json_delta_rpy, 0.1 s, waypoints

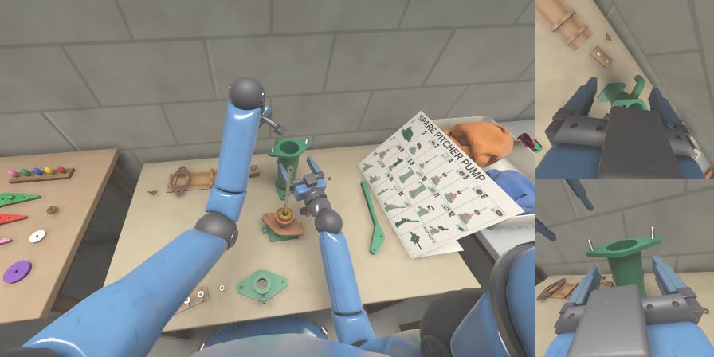R 588 -158 180, 97 23 5, 23 -97 0, 94. L 656 -33 276, 50 -8 -86, 55 -74 39, 94. Base. Camera 107 -9 716, 63 -7 -78, -11 -99 0

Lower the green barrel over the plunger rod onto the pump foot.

{"right": {"position": {"x": -1.3, "y": 0.8, "z": -1.2}, "rotation": {"roll": 0.0, "pitch": 0.2, "yaw": 0.1}}, "left": {"position": {"x": -1.4, "y": 23.9, "z": -7.4}, "rotation": {"roll": 3.0, "pitch": -2.0, "yaw": -7.7}}, "base": {"forward": 0.5, "left": 0.0, "turn_left": 0.0}}
